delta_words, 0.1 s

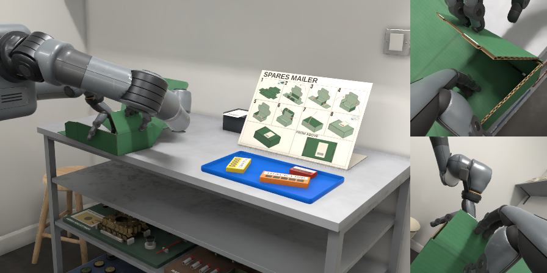R -228 391 1549, -43 81 41, -59 -59 55, 55, tips 16 11 124, 27 81 125, 6 84 124, -16 83 121. L -349 475 1597, -22 96 -19, -75 -29 -60, 89, tips 17 6 124, 28 -97 124, 6 -101 123, -17 -93 121. Base. Camera 1307, 1 28 96, 100 -2 0

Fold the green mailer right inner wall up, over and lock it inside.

R left 13 down 18 away 13 tipnear 4 cw 1 tipright 5 close 1t500500500i500501500m500499500r500500500 L left 3 down 7 near 2 tipnear 1 tipleft 1 close 2t500499501i500499501m500503501r500500500 B500500500
